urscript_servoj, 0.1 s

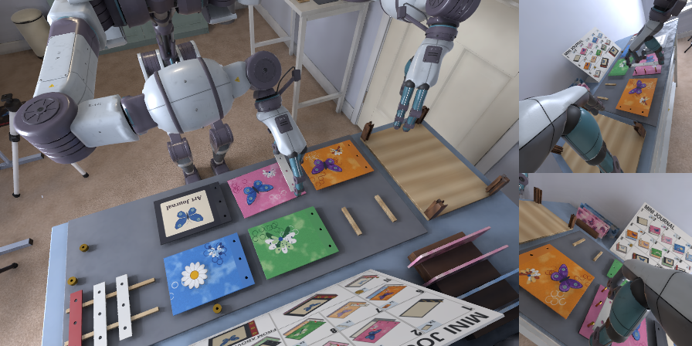R joints 119 17 -85 106 48 -92 85, 721 148 858, -1 0 -100, 100 2 -1, 78, tips 21 -1 153, 30 52 80, 4 143 152. L joints 104 76 -55 93 103 -71 -29, 733 490 941, -1 0 -100, -72 69 0, 119, tips 22 14 152, 30 -130 154, 6 -130 154. Torso joints 291. Base. Camera 1129 -100 1449, -56 23 -80, 41 91 -3
servoj([2.0848, 0.2928, -1.4886, 1.8512, 0.8455, -1.6086, 1.4876]) # right
rq_move(88) # right
set_thumb([0.021, -0.001, 0.153]) # right
set_index([0.030, 0.052, 0.080]) # right
set_middle([0.004, 0.143, 0.152]) # right
servoj([1.8153, 1.3186, -0.9682, 1.6307, 1.7970, -1.2445, -0.5049]) # left
rq_move(0) # left
set_thumb([0.022, 0.014, 0.152]) # left
set_index([0.030, -0.130, 0.154]) # left
set_middle([0.006, -0.130, 0.154]) # left
set_torso([0.291])
set_base([0.000, 0.000, 0.0000])

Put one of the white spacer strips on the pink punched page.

servoj([2.0867, 0.2881, -1.4929, 1.8480, 0.8448, -1.6033, 1.4705]) # right
rq_move(119) # right
set_thumb([0.020, 0.020, 0.155]) # right
set_middle([0.006, 0.124, 0.156]) # right
